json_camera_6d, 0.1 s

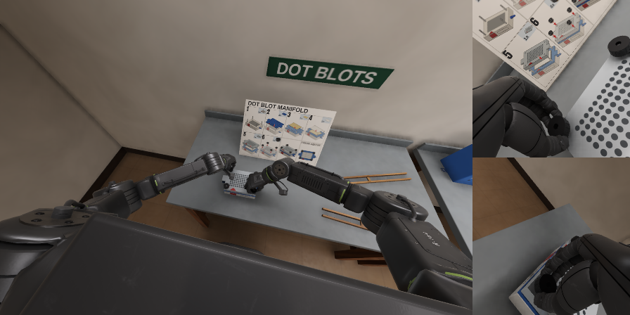R 77 147 706, 1 55 83, -100 3 -2, 17, tips 12 22 104, 19 53 106, 5 52 105, -9 36 47, -18 35 43. L -29 54 767, 0 55 83, -47 74 -49, 17, tips 13 -22 104, 20 -52 105, 5 -50 105, -9 -36 47, -18 -35 43. Base. Camera 748, 0 -55 -83
{"right": {"position": [0.077, 0.147, 0.706], "rotation": [0.037, 0.833, -0.553, -0.999, 0.034, -0.016], "gripper": 0.017, "thumb": [0.012, 0.022, 0.104], "index": [0.019, 0.053, 0.106], "middle": [0.005, 0.052, 0.105], "ring": [-0.009, 0.036, 0.047], "little": [-0.018, 0.035, 0.043]}, "left": {"position": [-0.029, 0.054, 0.767], "rotation": [0.882, 0.391, -0.264, -0.472, 0.735, -0.487], "gripper": 0.017, "thumb": [0.013, -0.022, 0.104], "index": [0.020, -0.052, 0.105], "middle": [0.005, -0.050, 0.105], "ring": [-0.009, -0.036, 0.047], "little": [-0.018, -0.035, 0.043]}, "base": [0.000, 0.000, 0.000]}

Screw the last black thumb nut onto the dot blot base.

{"right": {"position": [0.077, 0.147, 0.705], "rotation": [-0.045, 0.832, -0.553, -0.999, -0.035, 0.029], "gripper": 0.002, "thumb": [0.013, 0.036, 0.102], "index": [0.019, 0.045, 0.103], "middle": [0.005, 0.046, 0.103], "ring": [-0.009, 0.036, 0.047], "little": [-0.018, 0.034, 0.044]}, "left": {"position": [-0.029, 0.055, 0.767], "rotation": [0.844, 0.444, -0.300, -0.536, 0.704, -0.467], "gripper": 0.002, "thumb": [0.013, -0.031, 0.102], "index": [0.019, -0.045, 0.103], "middle": [0.005, -0.048, 0.103], "ring": [-0.009, -0.036, 0.047], "little": [-0.018, -0.035, 0.043]}, "base": [0.000, 0.000, 0.000]}
